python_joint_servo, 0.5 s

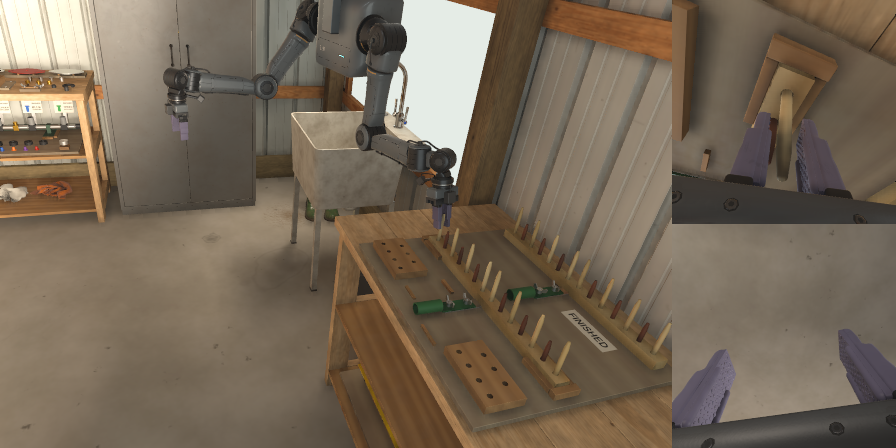R joints 33 -2 14 70 -38 -105 26, 595 -266 170, 0 0 -100, 0 100 0, 94. L joints 0 -8 86 111 29 -88 -28, 31 636 106, 1 26 -97, -100 6 0, 26. Torso joints 607. Base. Camera 1108 1557 870, -50 -70 -50, -84 54 9
right.servo_j([0.574, -0.033, 0.242, 1.222, -0.660, -1.830, 0.458])
right.gripper.move(0.094)
left.servo_j([0.006, -0.137, 1.505, 1.933, 0.502, -1.531, -0.497])
left.gripper.move(0.026)
torso.move(0.607)
base.move(0.000, 0.000, 0.000)

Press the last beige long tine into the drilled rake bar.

right.servo_j([0.575, -0.035, 0.243, 1.224, -0.661, -1.833, 0.457])
left.servo_j([-0.009, -0.136, 1.551, 2.032, 0.204, -1.635, -0.238])
torso.move(0.606)
